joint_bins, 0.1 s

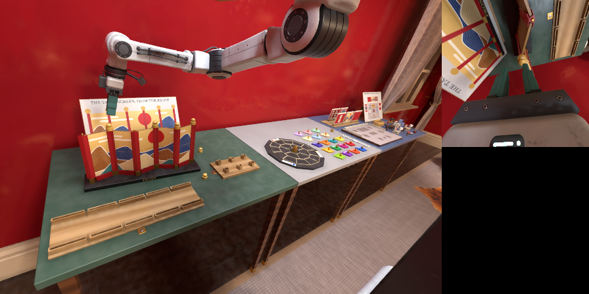R joints 2 68 -84 94 68 -84 4, 784 397 284, 2 21 -98, -100 7 0, 31. Torso joints 599. Base. Camera -22 456 570, 72 -51 -47, -52 -85 13

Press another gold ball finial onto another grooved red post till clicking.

134 126 126 125 128 128 120 90 128 128 128 128
